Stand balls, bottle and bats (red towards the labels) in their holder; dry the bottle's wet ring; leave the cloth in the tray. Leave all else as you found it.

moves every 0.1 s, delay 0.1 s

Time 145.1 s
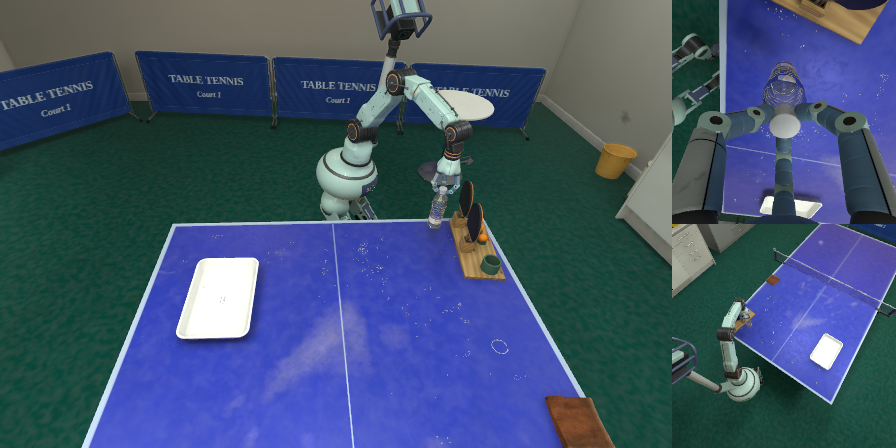C540 R613713559500600500479500402025t500480646i518510646m482510646e571634633

B509505492
B509505492
B509505492
B509505492
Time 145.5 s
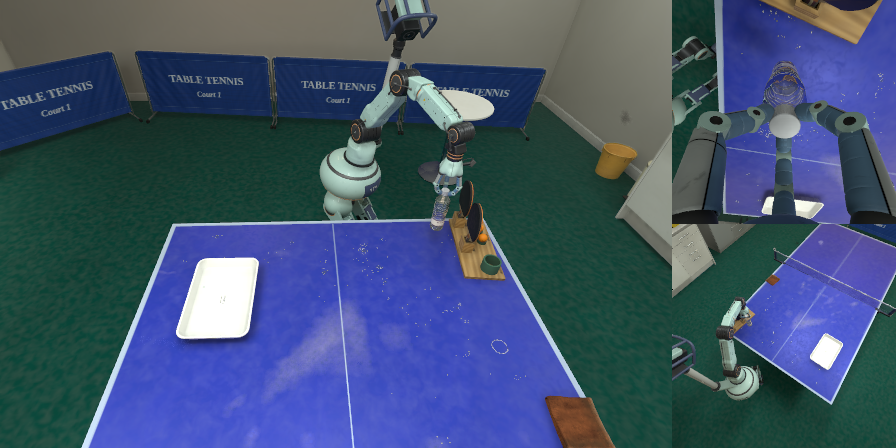C540 R615713557500600500477500403025t500480646i518510646m482510646e574634631

B508504492
B507504493
B506503494
B506503495
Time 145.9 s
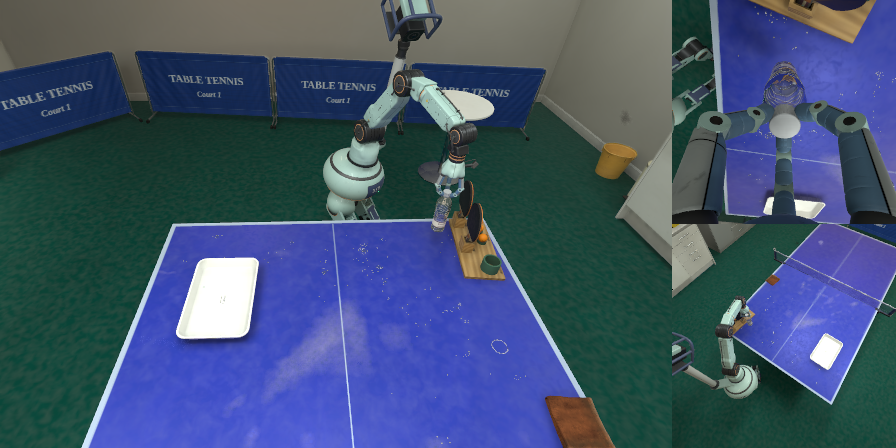C540 R616713555500600500474500403025t500480646i518510646m482510646e577634630

B505503496
hold
B502501499
hold
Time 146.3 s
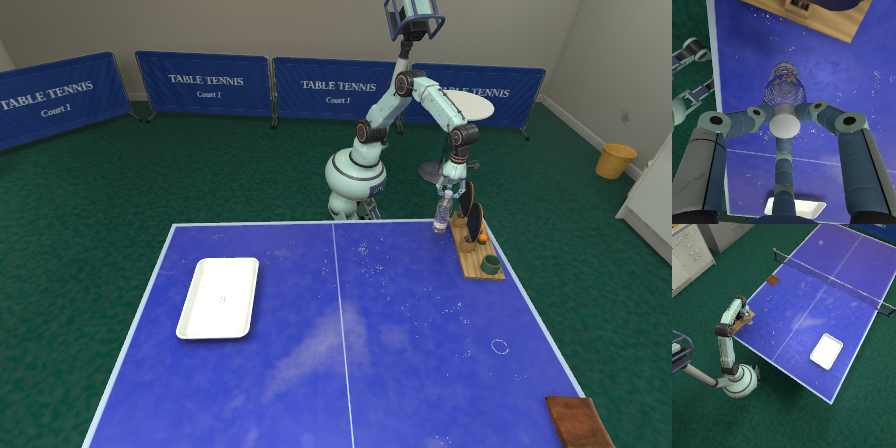C540 R617713554500600500473500404025t500480646i518510646m482510646e579634629

B501500499
B502501498
B503502497
B504503496
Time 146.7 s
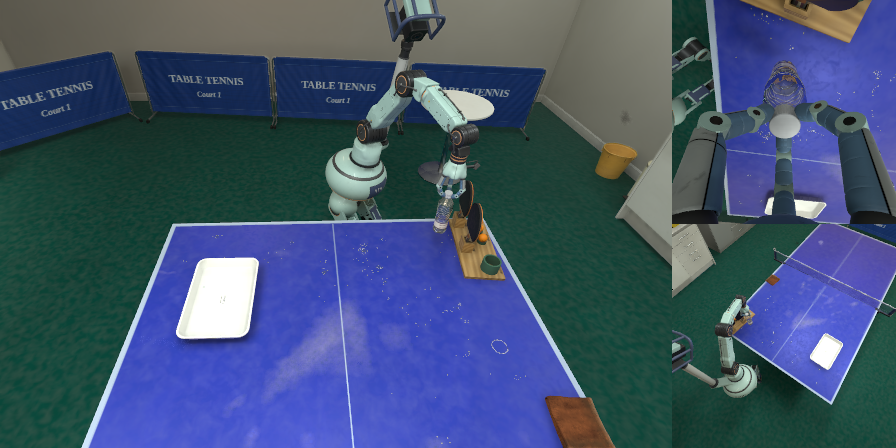C540 R617713553500600500473500404025t500480646i518510646m482510646e579634629

B506503495
B507503494
B507504493
Rt501517491i477485485m520490489 B508505493
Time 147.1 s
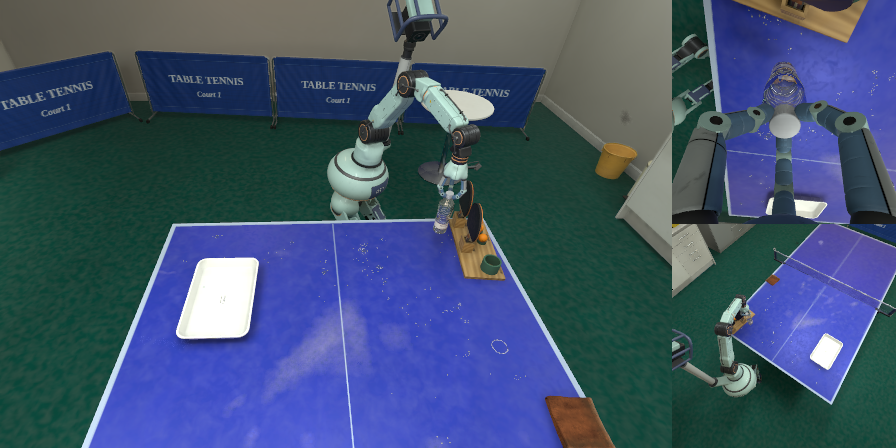C540 R618713552500600500471500404025t500480646i518510646m482510646e581634628

B509505492
B509505492
B509504492
B509504492
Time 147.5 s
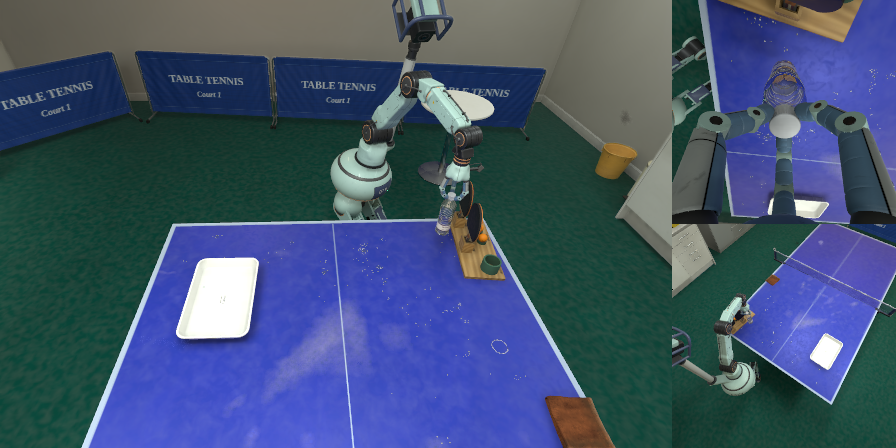C540 R619713549500600500469500405025t500481645i518510646m482510646e585634627

B508505492
B508505493
B508504493
B507504494
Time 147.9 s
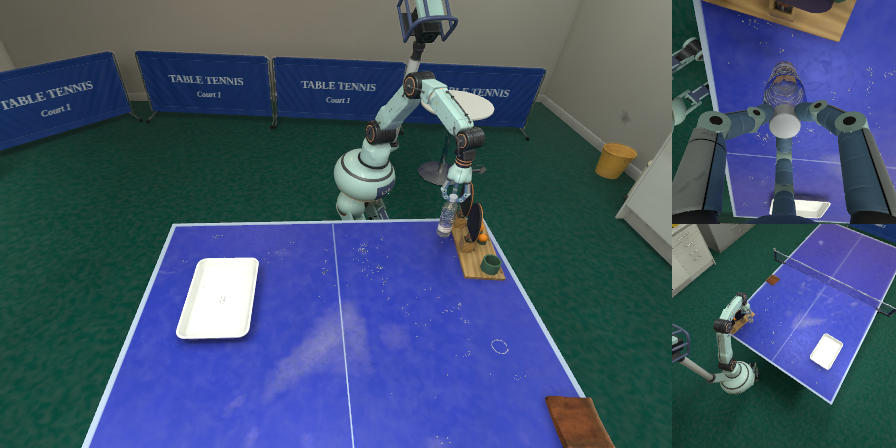C540 R621713547500600500467500406025t500481645i518510646m482510646e588634625

B506503495
B505502496
B503502497
B502501498
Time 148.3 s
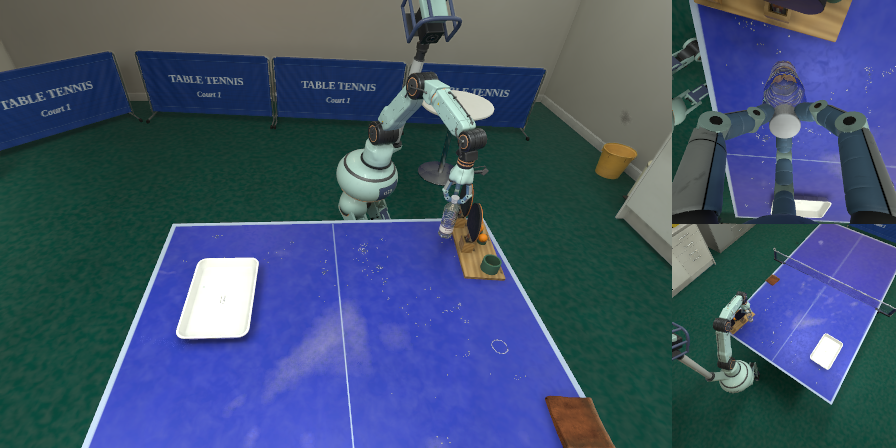C540 R622713545500600500466500406025t500481645i518510646m482510646e590634624

hold
B501501499
B501501498
B503502497
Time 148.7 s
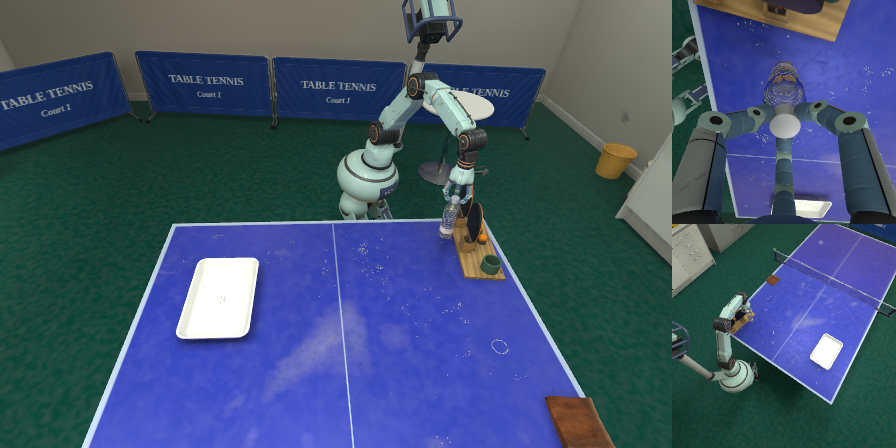C540 R622713545500600500465500406025t500481645i518510646m482510646e590634623

B504502496
B506503496
B507504495
B507504493
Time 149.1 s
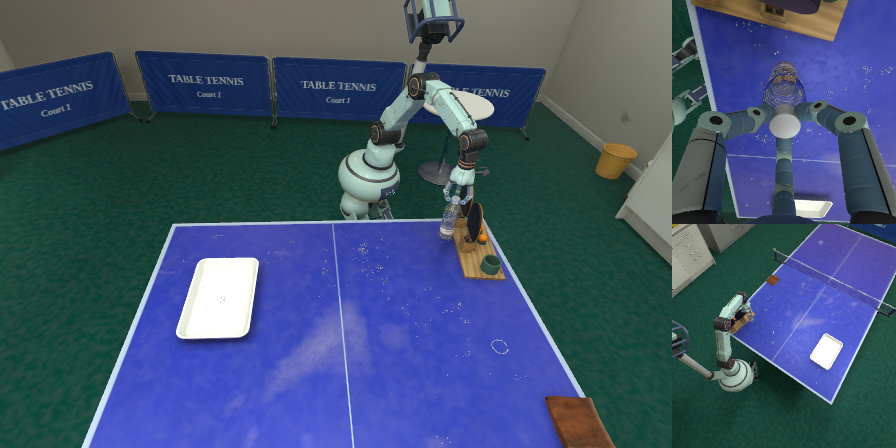C540 R622713544500600500464500407025t500481645i518510646m482510646e592634623

B508504492
B509505492
B509505492
B509505492
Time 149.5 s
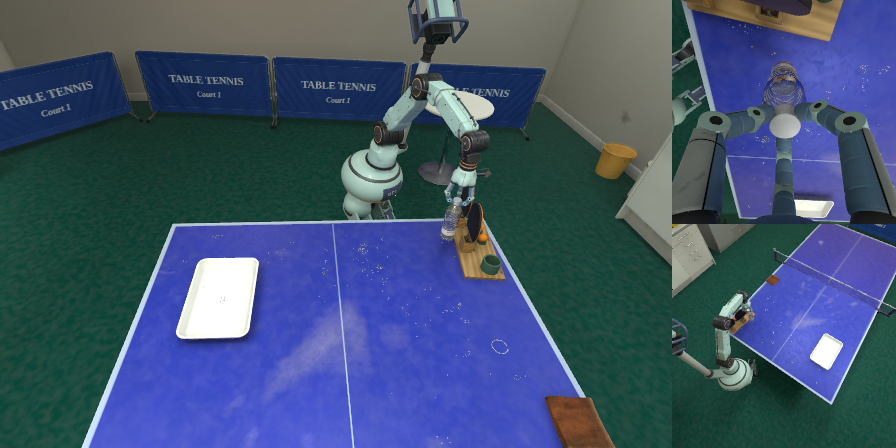C540 R623713541500600500462500408025t500481645i518510646m482510646e594634621

B509505492
B509505493
B508504493
B507504493
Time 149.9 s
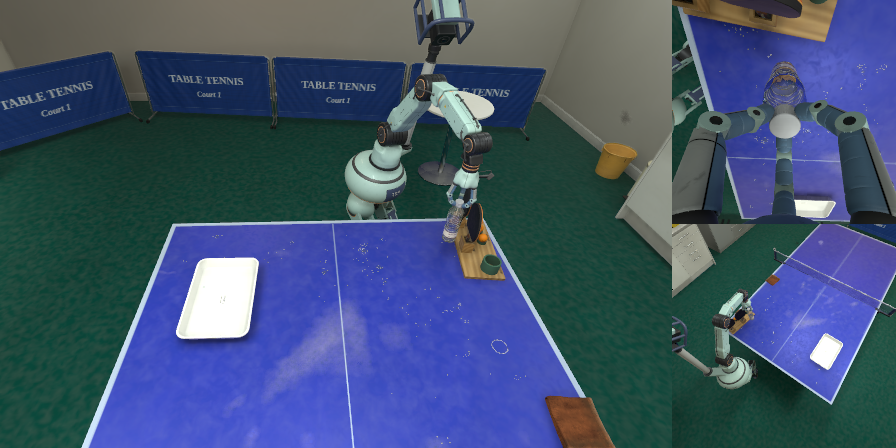C540 R625713539500600500460500408025t500481645i518510646m482510646e598634619

B507504494
B506503495
Rt501517491i477487485 B505502496
B503502496
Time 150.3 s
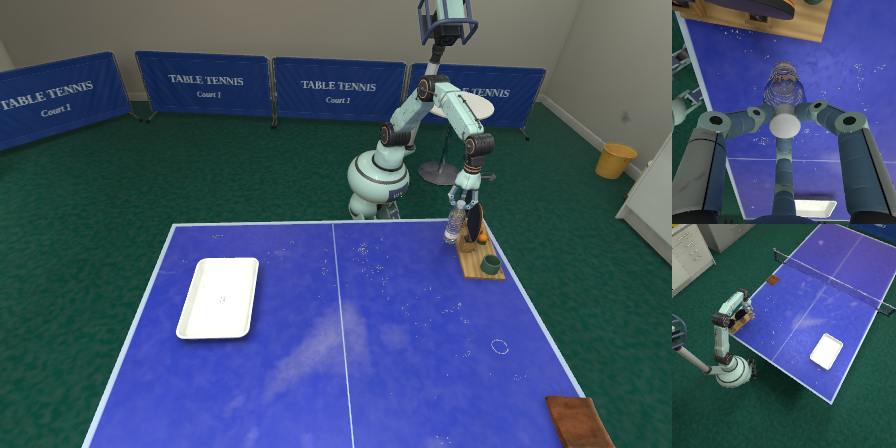C540 R626713537500600500458500409025t500481645i518510646m482510646e600634617

B502501498
hold
B502501499
B504502496
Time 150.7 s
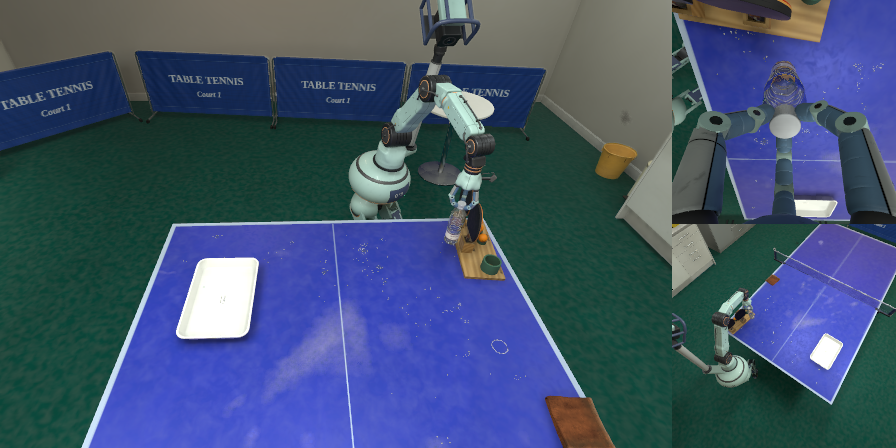C540 R626713536500600500457500410025t500481645i518511646m482510646e601634617

B506503494
B507504494
B507504494
B506504494
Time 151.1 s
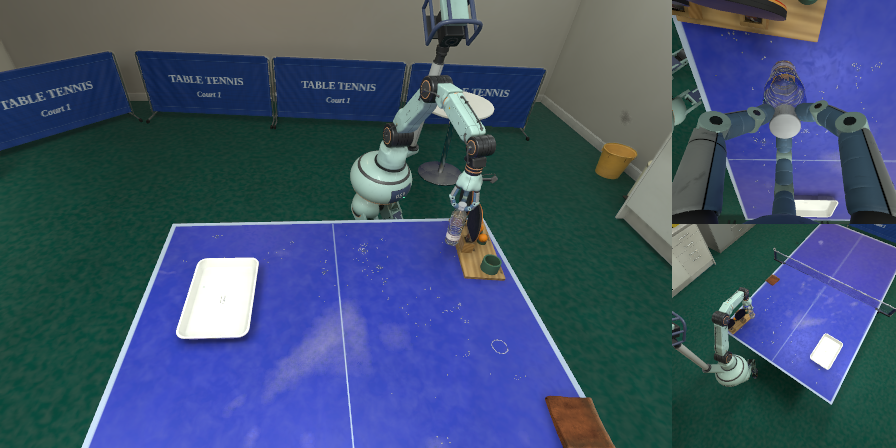C540 R626713534500600500456500410025t500481645i518511646m482510646e602634616

B504503496
hold
hold
hold
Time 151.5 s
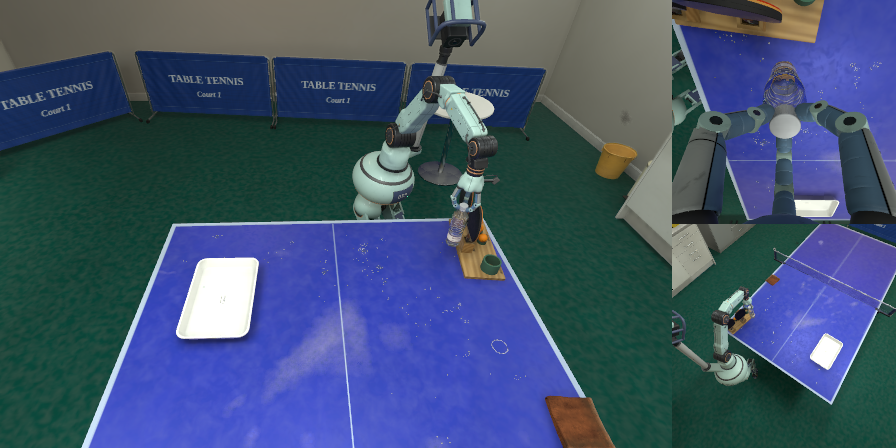C540 R627713533500600500455500411025t500481645i518511646m482510646e604634615

hold
hold
hold
hold
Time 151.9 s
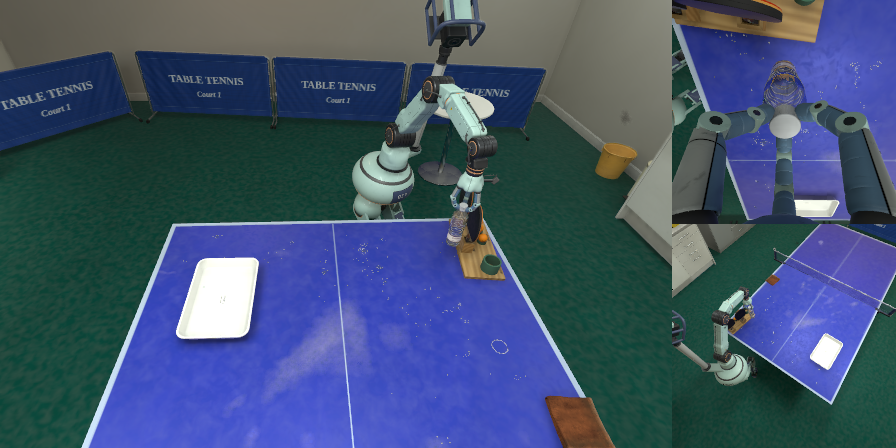C540 R627713533500600500455500411025t500481645i518511646m482510646e604634615

hold
hold
R507501497
R514502493
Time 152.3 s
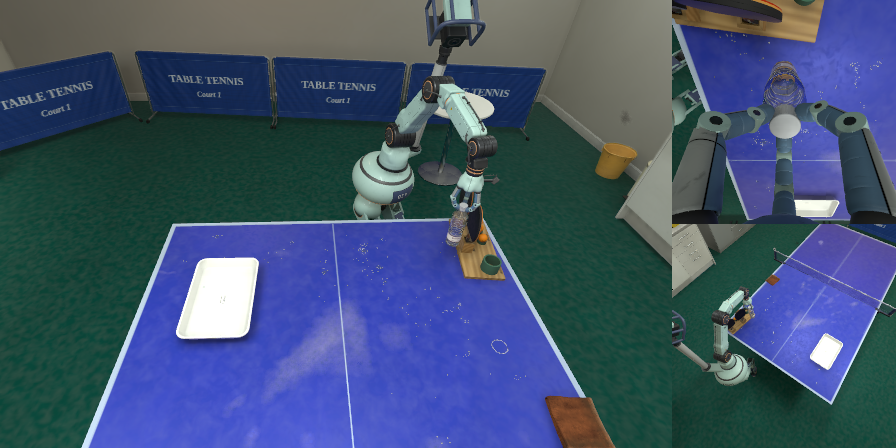C540 R627713533500600500455500411025t500481645i518511646m482510646e604634615

R522504487
R528506481500501500500
R532507475
R535508472
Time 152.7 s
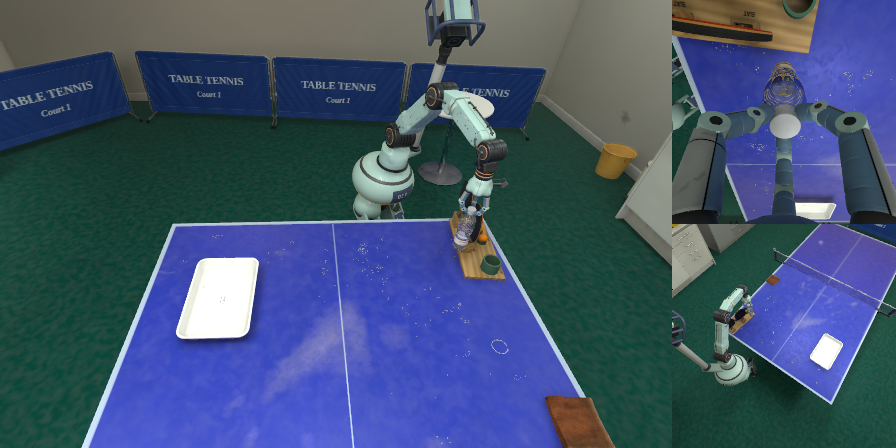C540 R636715528500600500455500411025t500481645i518511646m482510646e608640609

R538508474499501500500
R541508479
R543508489
R543507499500501499500
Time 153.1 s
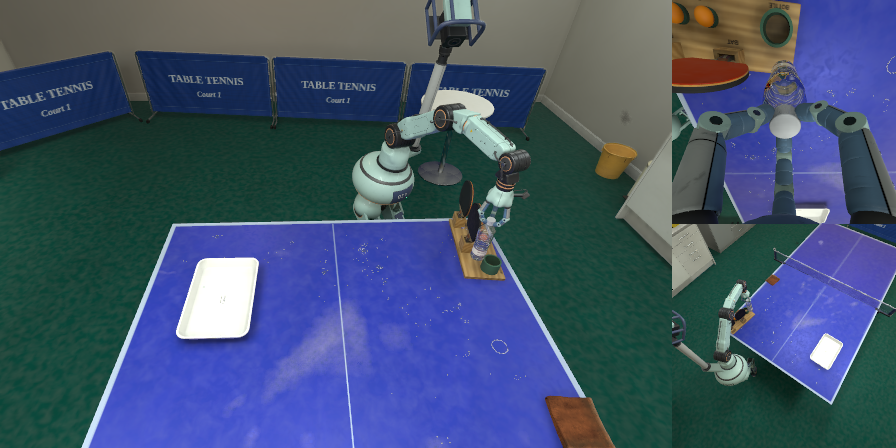C540 R652718517499600500453500411025t500481645i518511646m482510646e618657596

R538505510
R529504516
R518501515499501500500
R509500511
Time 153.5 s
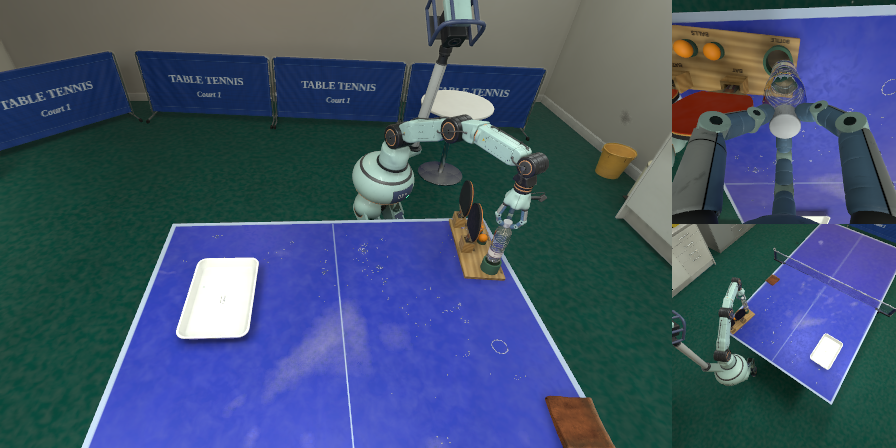C540 R667721519500600500453500412025t500481645i518511645m482510646e626664595

R504500506
R502499502
hold
R500500500
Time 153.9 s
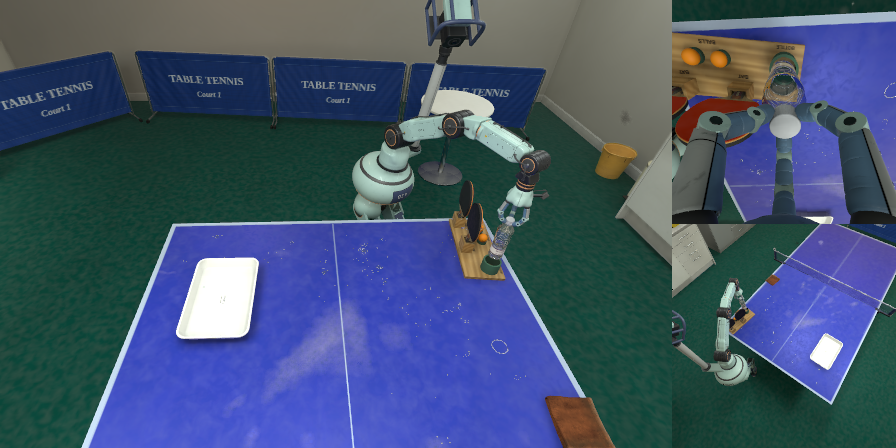C540 R671721523500600500452500412025t500481645i518511645m482511646e627661598

hold
hold
hold
hold
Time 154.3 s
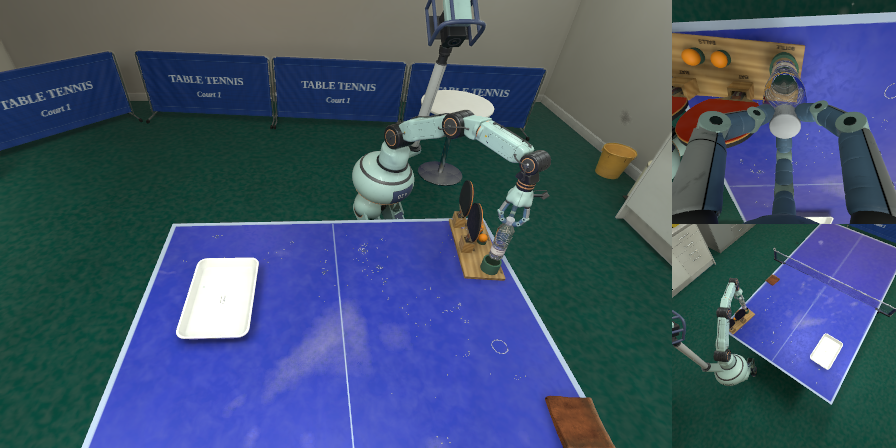C540 R671721523500600500452500412025t500481645i518511645m482510646e627662598

hold
hold
hold
hold
